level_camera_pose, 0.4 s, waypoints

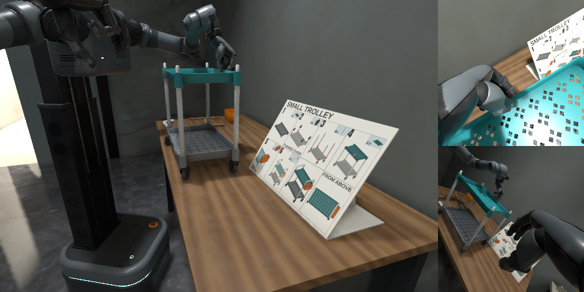R -223 -12 503, 26 91 33, 59 -42 69, 50, tips 17 13 123, 27 80 125, 6 80 125, -13 40 66. L 13 53 1003, -22 92 -33, -93 -30 -21, 0, tips 17 -41 123, 24 -57 123, 6 -57 123, -14 -43 56. Base. Camera 413, 0 35 94, 100 0 0
R444497376526591533559458569050t500500500i500500500m500500500r500500500 L503513501478592467407470479000t500500500i500500500m500500500r500500500 B500500500

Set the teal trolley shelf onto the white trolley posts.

Rr500501499 L503514501477592467407470479004t500503500i500497500m500496500
